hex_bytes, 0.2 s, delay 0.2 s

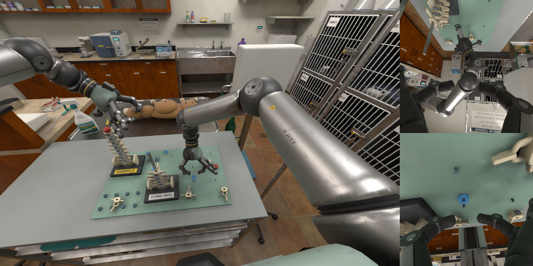R -26 586 350, 6 88 -47, 100 -4 7, 34, tips 0 -26 129, 23 103 129, 0 25 131, -23 102 129. L -230 284 414, 77 64 -1, 1 1 100, 39, tips 0 29 128, 23 -102 129, 0 -27 130, -23 -103 129. Base. Camera 636, 0 67 74, 100 0 0

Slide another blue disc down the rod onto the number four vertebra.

86C7F58BE7F08027E9BFB80081A7FF8008008008007EA7FE800800800800800800800800800B15800800800800800800800800800800800800800800800
